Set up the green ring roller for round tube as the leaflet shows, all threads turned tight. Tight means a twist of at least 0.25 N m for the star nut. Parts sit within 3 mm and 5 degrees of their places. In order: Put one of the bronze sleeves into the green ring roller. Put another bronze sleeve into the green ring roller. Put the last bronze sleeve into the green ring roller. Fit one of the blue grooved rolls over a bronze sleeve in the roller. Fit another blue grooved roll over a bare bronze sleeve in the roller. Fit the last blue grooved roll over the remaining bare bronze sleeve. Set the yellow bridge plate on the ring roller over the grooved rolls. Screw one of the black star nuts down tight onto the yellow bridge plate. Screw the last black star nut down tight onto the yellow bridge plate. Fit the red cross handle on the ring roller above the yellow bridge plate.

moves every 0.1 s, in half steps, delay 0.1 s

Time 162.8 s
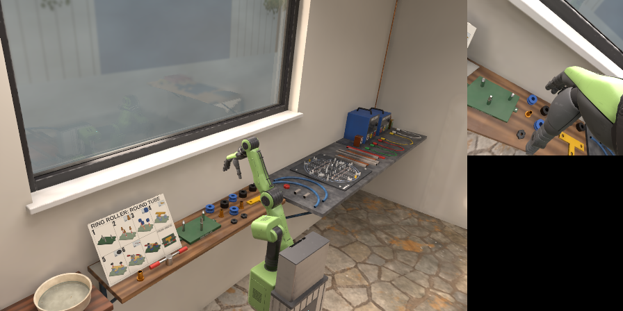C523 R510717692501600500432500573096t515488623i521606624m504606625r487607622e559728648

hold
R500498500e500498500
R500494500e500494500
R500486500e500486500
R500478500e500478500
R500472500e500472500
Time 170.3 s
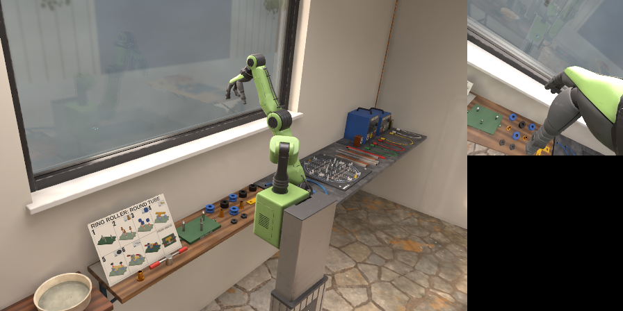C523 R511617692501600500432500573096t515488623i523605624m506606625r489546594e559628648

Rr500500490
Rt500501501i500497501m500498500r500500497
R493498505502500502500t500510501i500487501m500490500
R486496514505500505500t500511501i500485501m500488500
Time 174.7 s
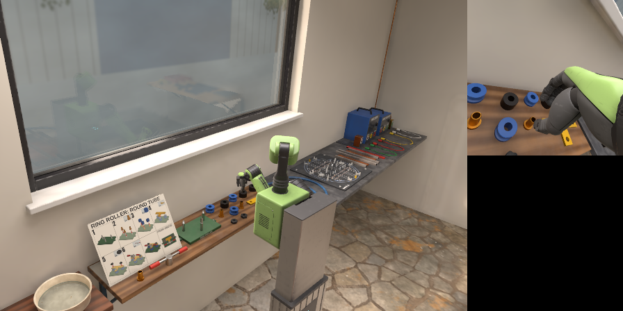C523 R525763736493598518475480595036t515521624i524572625m506573625r490540566e579772675

hold
hold
R500494500
R500486500e500486500
R500474500e502474498
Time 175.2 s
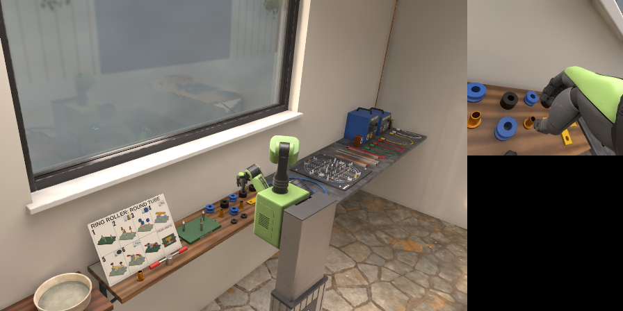C523 R525762736493598518475480595036t515521624i524572625m506573625r490540566e579772675

R500462500e502462498
R500454498e500456500
R500444500e497450505
R498446500e496452503
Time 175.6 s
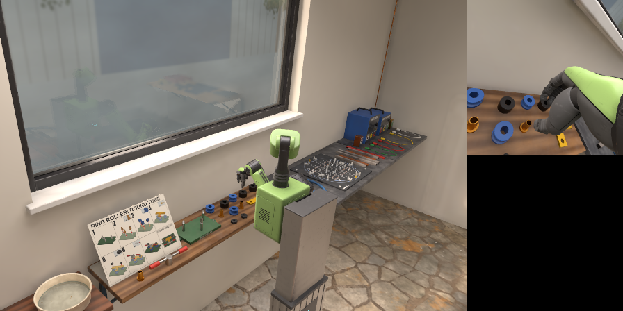C523 R525754736493598519475480595036t515521624i524572625m506573625r490540566e578765675

R498452500e498454500
R500454500e500456500
R500456500e502456500
R500456500e502456500
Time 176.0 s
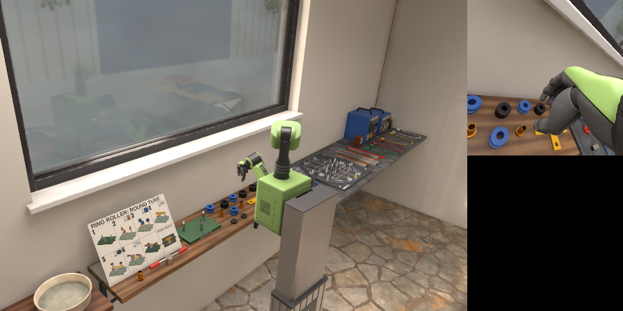C523 R525744736493598519475480595036t515521624i524572625m506573625r490540566e578755675

R500456500e502456498
R500450500e500454500
R500452500e500454500
R500454498e500456500
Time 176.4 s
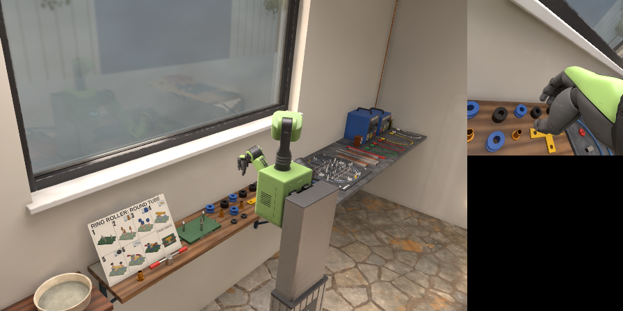C523 R525734736493598519475480595036t515521624i524572625m506573625r490540566e578745676

R500458500e502458498
R500456500e500456500
R500456500e500456500
R500454500e500456500
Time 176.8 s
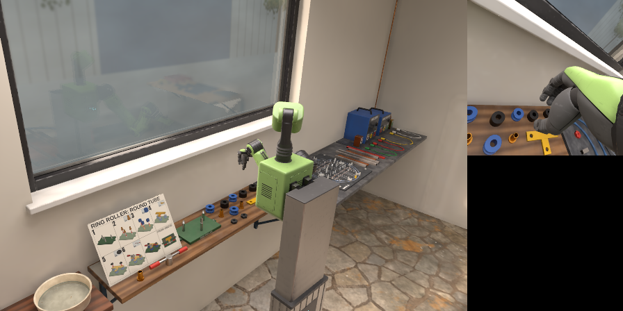C523 R525725736493598519475480595036t515521624i524572625m506573625r490540566e578736675

R500456500e502456500
R500458500e502458498
R500466500e505462495
R500476500e505470493
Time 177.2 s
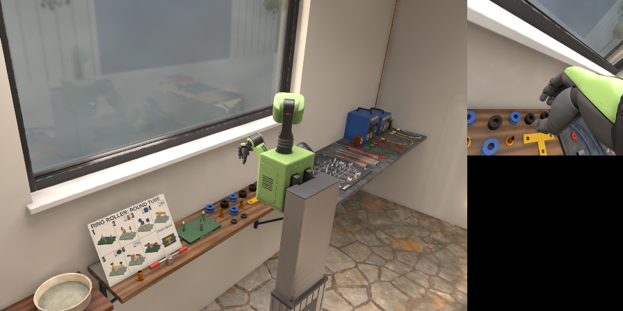C523 R525716736493598519475480595036t515521624i524572625m506573625r490540566e578727675

hold
R500498498
hold
hold
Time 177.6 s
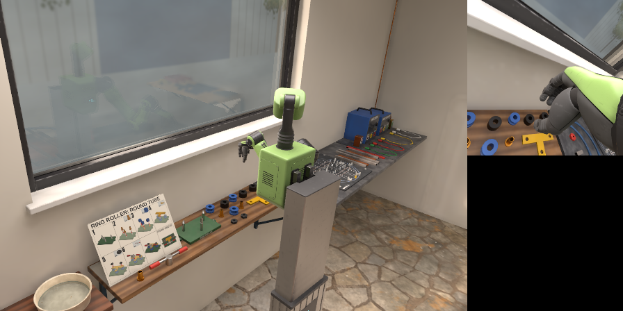C523 R525714736493598518475480595036t515521624i524572625m506573625r490540566e579723675

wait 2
B500500502
B500500507
B500500514
B500500521
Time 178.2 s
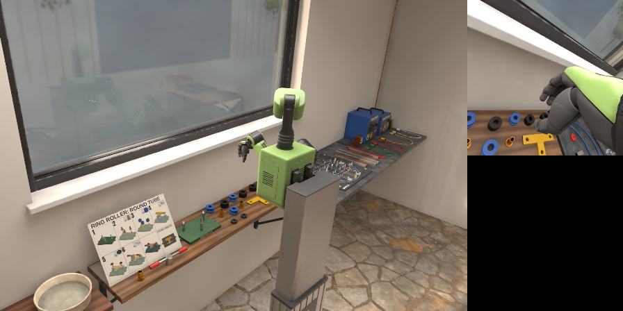C523 R524714736493598518474480595036t515521624i524572625m506573625r490540566e578723675

B500500526
B500500532
R498500500 B500500538
B500500544
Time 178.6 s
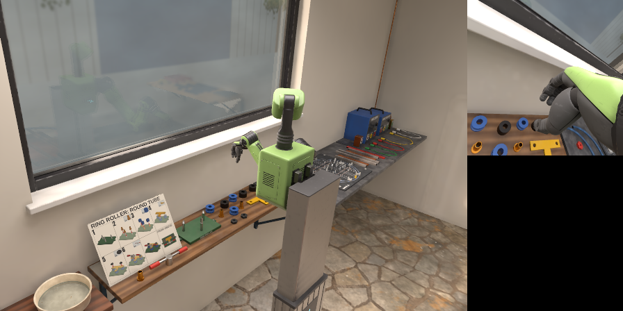C523 R511714732491598518466480592036t515521624i524572625m506573625r490540566e569723675

B500500549
R498498498 B500500554
B500500559
B500500564
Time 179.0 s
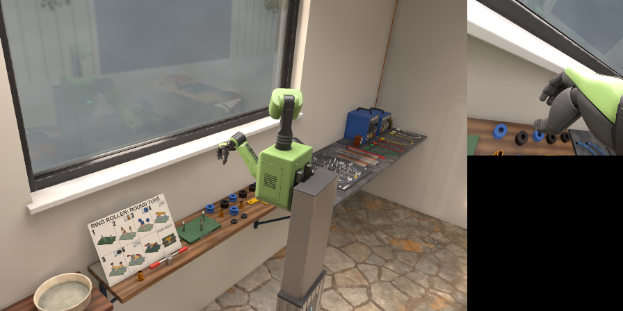C523 R490714722489598516453480586036t515521624i524572625m506573625r490540566e554723674

R498500498500500500500 B500500568
B500500572
B500500576
B500500580
